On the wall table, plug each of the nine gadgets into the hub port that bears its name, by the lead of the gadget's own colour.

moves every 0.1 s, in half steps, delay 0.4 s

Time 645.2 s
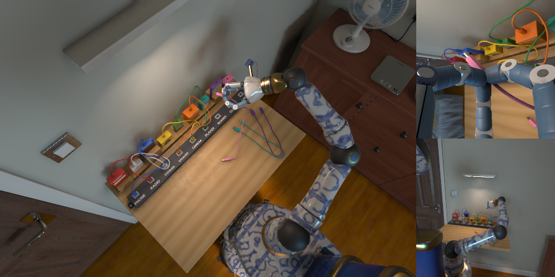C567 R520697371413549506549587495000t500493631i508503634m492502635e625707318

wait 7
R503494517489512500500
R508490538473526499500
R511500555453546500500
R513516562436562503500e490478493
R514526563429572507500e494480492
R513530559428574511500
R511530552427576516500e494470483
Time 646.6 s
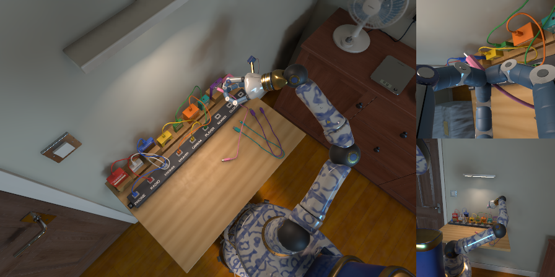C567 R521696378415551512546584470000t500493631i508503634m492502635e622702317

R510530551428576520500e491478489
R508532549430576524500
R509530548431574525500e487480493
R509530545433574530500e484482496
R507532548431576534500e482482496
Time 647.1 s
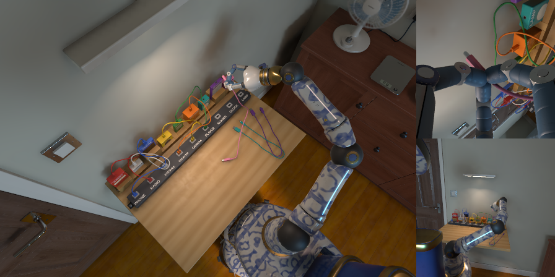C567 R525704394423556531495544410000t500493631i508503634m492502635e620697314

R507534545434576537500e482488502
R507534545437574540500
R507536548439572544500e479498508
R507538551437574545500e475500512
R508542552437572548500e476510519
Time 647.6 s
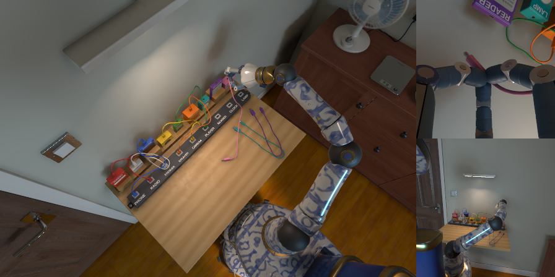C567 R527712406433559545433478429000t500493631i508503634m492502635e616693314

R505544552442570549500e475512520
R502546549449562545500
R501546545457552539500
R499542535472534526500
R496536527485518513500
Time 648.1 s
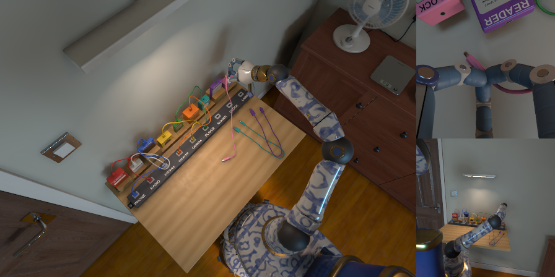C567 R530723420440559554432427504000t500493631i508503634m492502635e610694317

R497520514494508506500
hold
hold
hold
hold
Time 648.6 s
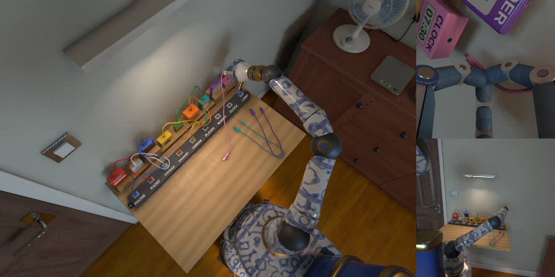C567 R529733429442559556454420538000t500493631i508503634m492502635e605698322

R500500500
hold
hold
hold
hold
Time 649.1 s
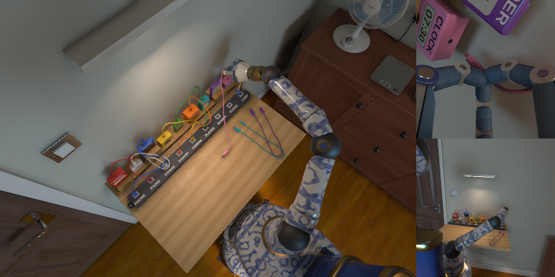C567 R529733429442559557455419538000t500493631i508503634m492502635e605698322

hold
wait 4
R503510494498500496500
R505522489498500493500
R505524491498500493500
R503520497
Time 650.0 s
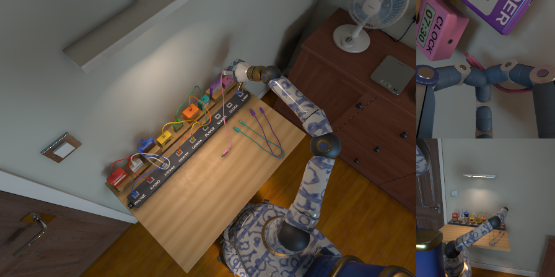C567 R529733429442559557455419538000t500493631i508503634m491502635e605698322

R497514503
R496508507
R497504509
R499504507
R502504504
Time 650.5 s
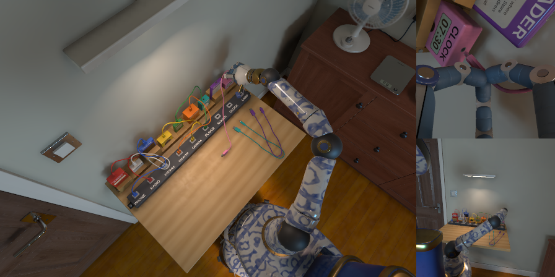C567 R530738427445562556451422539000t500493631i508503634m491502635e605698322

R500506500
R501508499
R500508497
R500508500t500517485
R500506500500500500500
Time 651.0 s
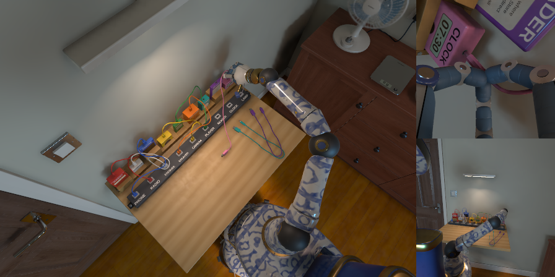C567 R530739429445562556451422539000t500493631i508503634m491502635e604699323

hold
hold
hold
hold
hold
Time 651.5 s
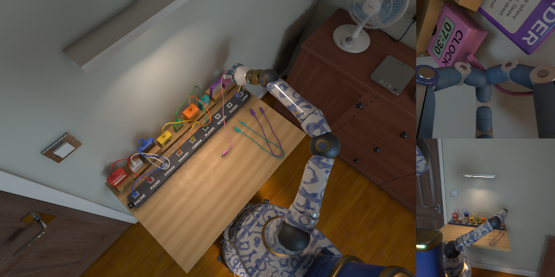C567 R530740428445561556451421538000t500493631i508503634m491502635e605699322

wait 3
R497510500
R497516500
R497522500
R499526501
R499524501t500516486m530485467
hold
hold
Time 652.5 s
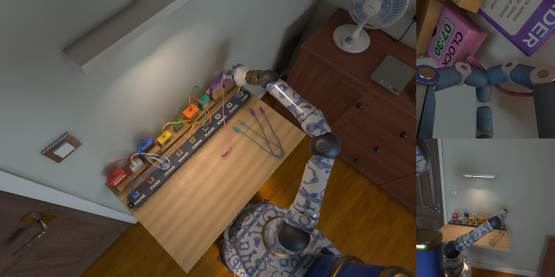C567 R530740428445561557452421538000t500494631i507504634m491503635e605699323

R499504501
R500496500
R500494500
Rt500517485
hold
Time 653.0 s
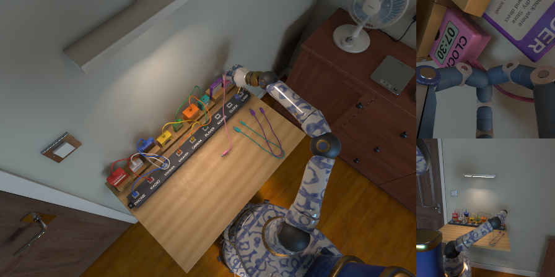C567 R530741428445561557452421538000t500495631i507505634m491503635e605699323

hold
hold
hold
hold
hold
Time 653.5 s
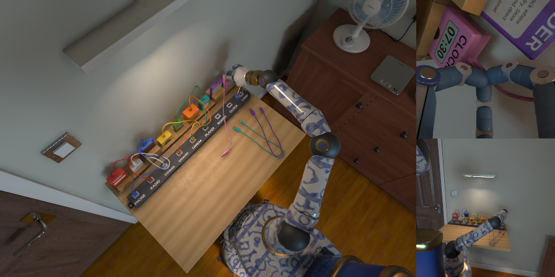C567 R530741428445562556451422538000t500494631i507504634m491503635e605699323

hold
Rt500514488i476486473m527487471
R500502500t500501496i490494487m512495486
Rt500485502i510505497m492507496
R503498494t500479502i517510499m484512498
R511488474501498499500t500476503i519512500m482514499
R519480452503492494500t500487501i517511501m487509501
R518480432515468476500t500496500i513508500m495503500
R515488423527442457500t500501500i507504500
R510494423536424448500t500502500m501499501
R506498428536418448500i501500501
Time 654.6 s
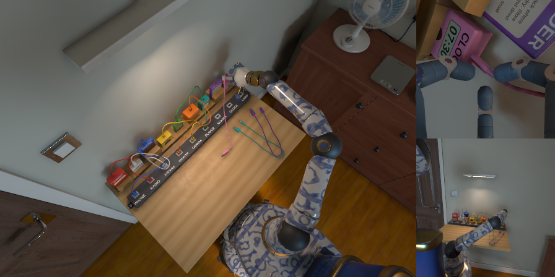C567 R531740425445562556450422537036t500472633i521512632m478513632e608695319

R503500436537416453500i499499501
R502502441537414455500i495497501
R500504442539410460500i494497500
R500506445537410464500
R500508448536408468500
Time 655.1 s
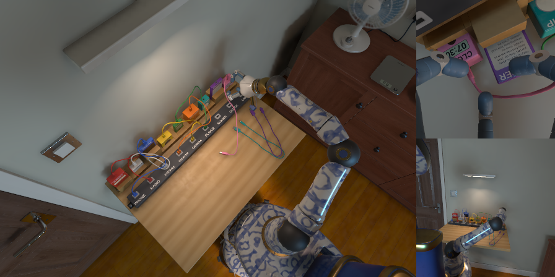C567 R534738407443570544419442487045t500472633i530518632m476514633e617695314

R499506449536406471500i499499500
R498508451536406477500
R497508448536404482500
R496510449535402487500
R498510451535402489500e493542524
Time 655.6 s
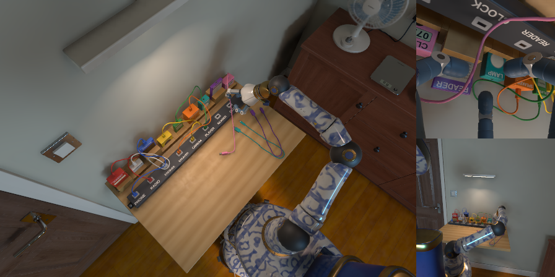C567 R534739390444580521454491412040t500472633i525515633m476514633e622703317

R498512451534402494500
R496514449532402498500
R495514448531400502500
R495516448530400506500
R496518446530400512500
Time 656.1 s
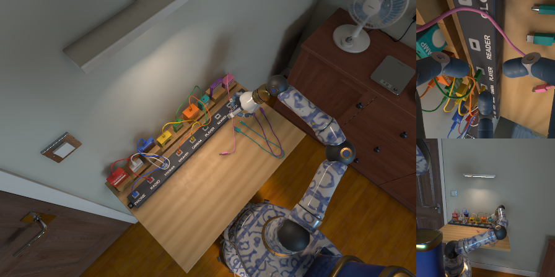C567 R533742376447585500539524411040t500472633i524514633m476514633e622713322

R495520445529402516500
R495524442526402519500e488556519
R496528441523404522500
R495532445519414524500
R495534451516426524500e497532506
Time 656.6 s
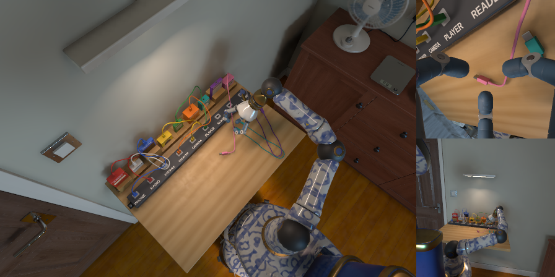C567 R532746362453585478588545484040t500472633i524514633m476514633e620723327

R495536465510450518500e506520500
R498532479504472510500e501522501
R500520492502488504500e497518503
Re500504500
hold
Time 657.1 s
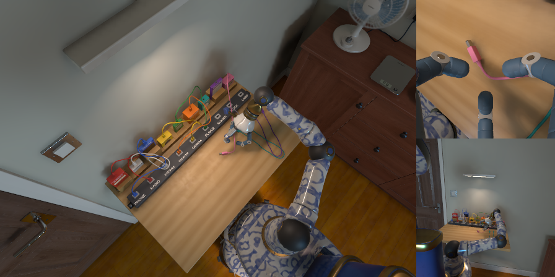C567 R531754347460582460562556554040t500472633i524514633m476514633e618734329

R500500500
hold
hold
R501496493500512500500
R505492486501526499500
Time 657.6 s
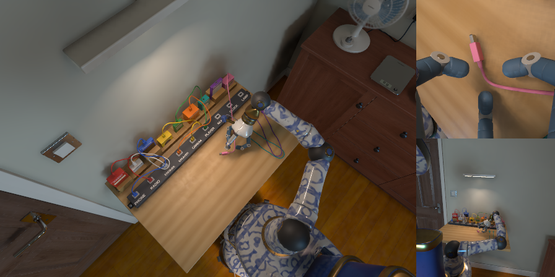C567 R531758345461582458556558560040t500472633i524514633m476514633e618736329

R507492484500548500500
R505498486500564503500
R505500489497566506500
R505500489496556507500e558502456
R503502489496540507500e543510467
R501504490497526506500
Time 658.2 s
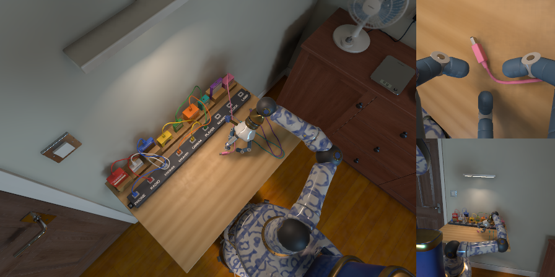C567 R531757343452582469569557545040t500472633i524514633m476514633e625735325

R501504493499512504500
hold
hold
hold
hold
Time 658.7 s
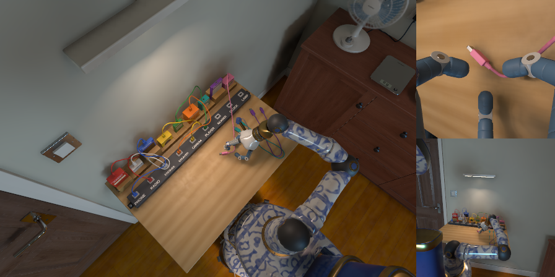C567 R532758340439579489577562514040t500472633i524514633m476514633e640735315

hold
R500502503
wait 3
R484504496500500497500t500505500i496498500m505497500
R470510494
R474516495i496498500
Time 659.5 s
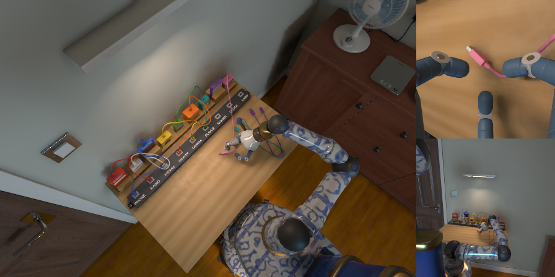C567 R532758341439578489577562514040t500472633i524514633m476514633e640736315

R490518499t500503500i496497500m505497500
R500516500t500503500i496497500m505497500
R500516500t500503500i496497500m505497500
R500514500t500503500i495498500m505497500
R503514500t500504500i495498500m505497500
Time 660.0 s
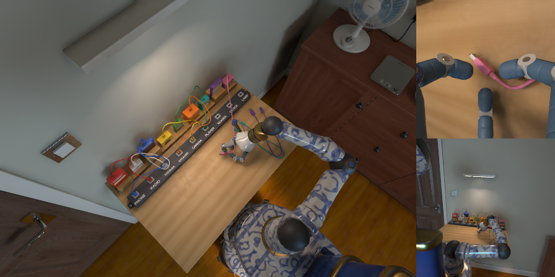C567 R528761340440579489578561514029t500477633i520512633m481511633e637735317

R503510500t500504500i495498500m505497500
R503506500t500502500i495497500m505497500
R503508503t500500499i495497500m505497500
R504510501i495497500m505497500
R504510501i495497499m501500499
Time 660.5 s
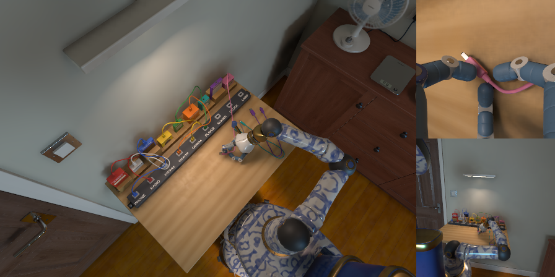C567 R528764340440579489578561514016t500481633i514508633m488507633e638737317

R503508503i495498500
R503508503i495498500
Rt500503500i495498500
Ri495497499
Rt500507497i494498495m507498496
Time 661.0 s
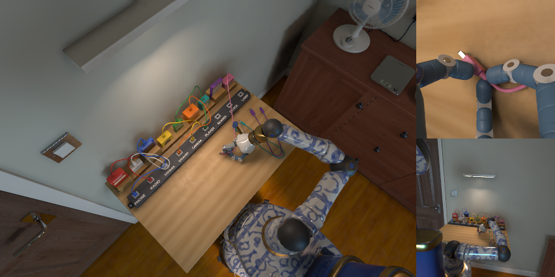C567 R529765340439579489578562514012t500477633i508504633m490503633e638738316

R499496501
R499484501i495498495
R500472500
R501462499t500502500i494498496m507499497
R500456500
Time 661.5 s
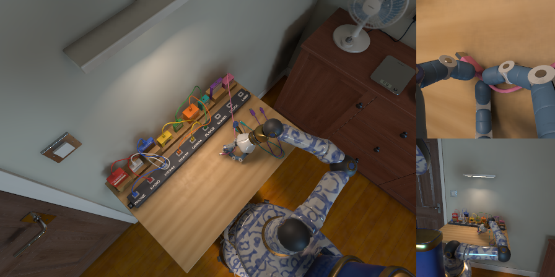C567 R529765340440579489578561514007t500481631i506502633m490503633e639738316

R500456500
R500472500i493498496m507499497
Rt500501500
Ri492498496
hold
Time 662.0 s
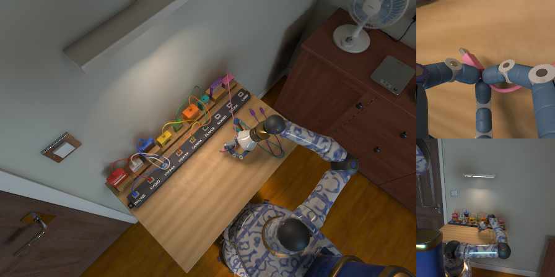C567 R529755340440579489578561514004t500485630i507501633m491502632e637732316

Rm507499496
Rt500501500 B501494500
Rm508499496 B502484500
B504473500
Ri492498495 B505463500
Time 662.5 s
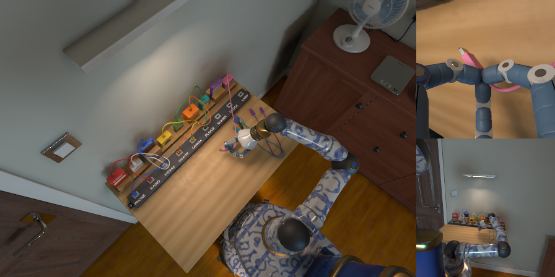C567 R529754340440579489578561514003t500486630i506501634m491502633e637731317

B506454500
B507448500
B508445500
B508444500
B507445500
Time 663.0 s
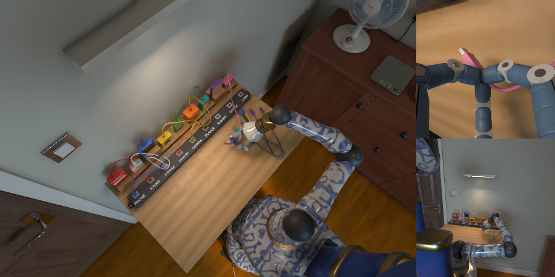C567 R538754353440579489578561514003t500487630i506500634m492501633e646731329

B507449500
B506457500
B505465500
B504475500
B502486500
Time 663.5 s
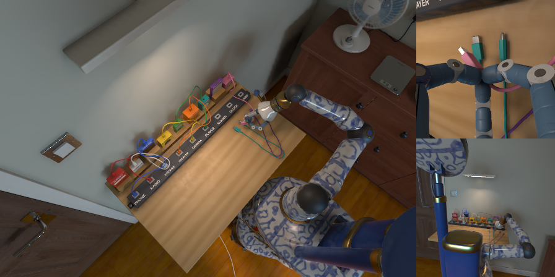C567 R555754377440579489578561514003t500487630i506500634m492501633e663731353

hold
hold
hold
hold
hold
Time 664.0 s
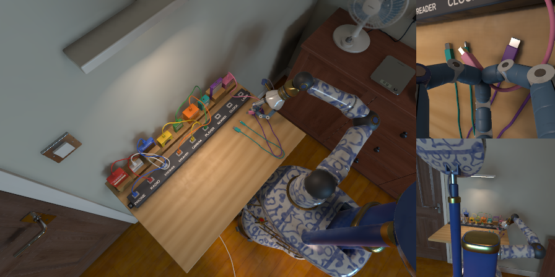C567 R561754386440579489578561514003t500487630i506500634m492501633e669731362

hold
R494484503489504492500
R487468507474510481500
R476462513454520464500
R471464516440530453500
R466468518434538448500
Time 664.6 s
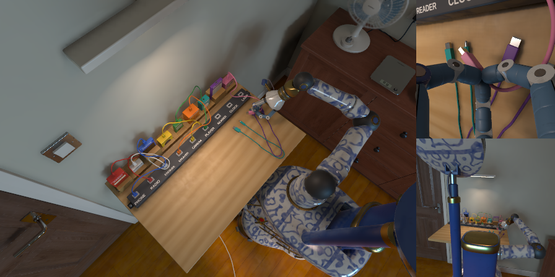C567 R561753386441580487579560511003t500487630i506500634m492501633e668730363

R465474516437544445500e376454537
R466478518442548445500
R466482518445554445500
R468484516449560446500
R468486516454564444500
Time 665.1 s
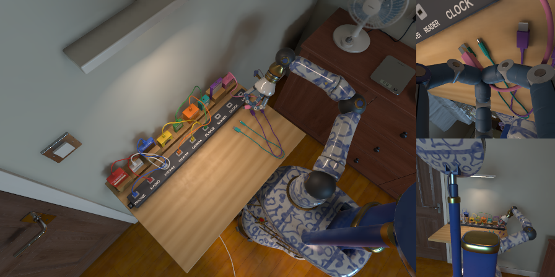C567 R555745389464584460592525470003t500487630i506500634m492501633e647714371

R468486516458566446500
R465488516462568447500e453514505
R465490516466572448500e471524511
R462492516469574451500e486524509
R461496512475570457500e494514506
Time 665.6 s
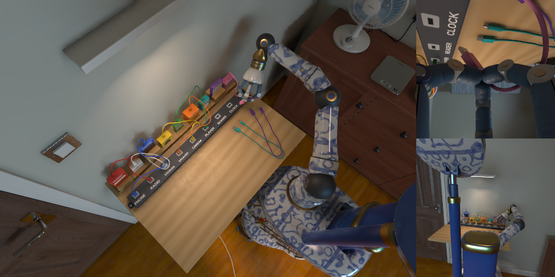C567 R546740393475572435553454429003t500487630i506500634m492501633e618709376

R461502509481562462500e502514504
R466510504488540478500
R475516501494520489500
R487514499498508496500
hold
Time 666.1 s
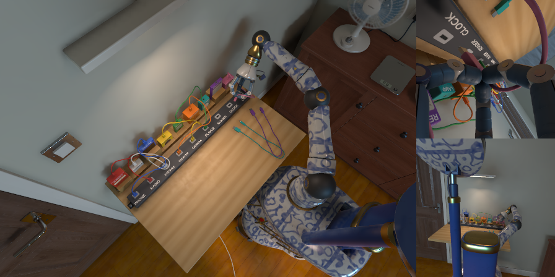C567 R537738396464568436488429431003t500487630i506500634m492501633e613713378

R500500500
hold
hold
R499510501499498501500
R497520503497498503500
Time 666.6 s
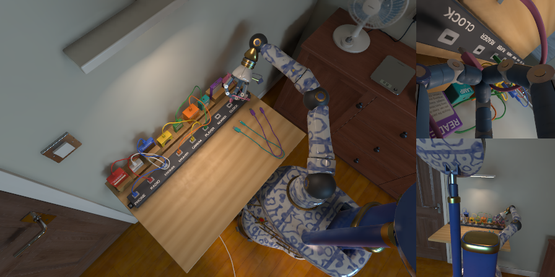C567 R532741397460568439473428437003t500487630i506500634m492501633e613715379

R496526504497498503500
R496524504500496503500
R497516503
R499506501500500500500
hold
hold
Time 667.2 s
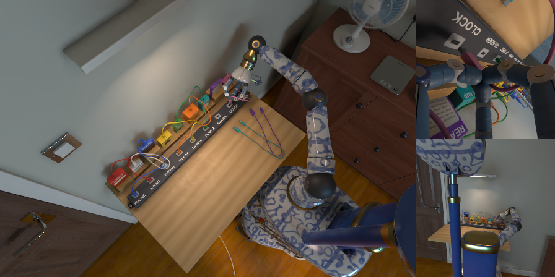C567 R531745397460567437475426437003t500487630i506500634m492501633e612718380

R503502500
R506504500501500499500
R503506500
R499504499
R494504497
R493504496
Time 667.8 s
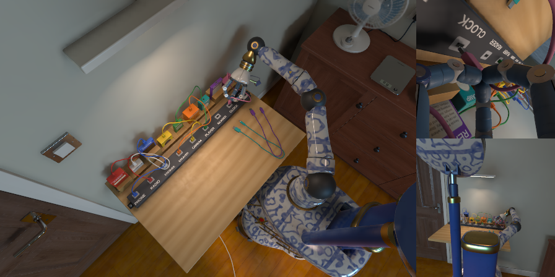C567 R531747397460567437475426437003t500487630i506500634m492501633e613718380

R497504497
R500506500
R501508501
R501510501
R500510500
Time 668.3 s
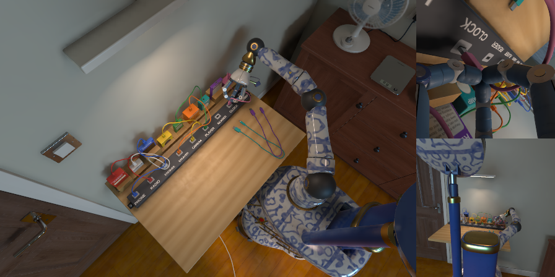C567 R531748397461567437475427437003t500487630i506500634m492501633e612719380

R500508500
hold
hold
R499512499
R498520496
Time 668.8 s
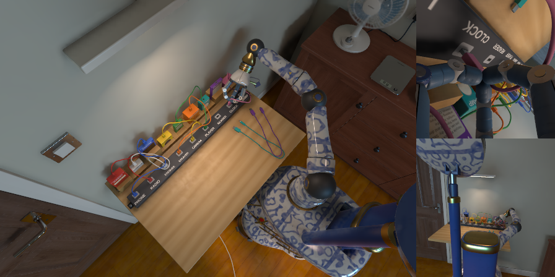C567 R531749397461567437475427437002t500487630i506501634m492502633e613719380

R499524499i492497495
R499528499
Rt500499502
hold
R497520500
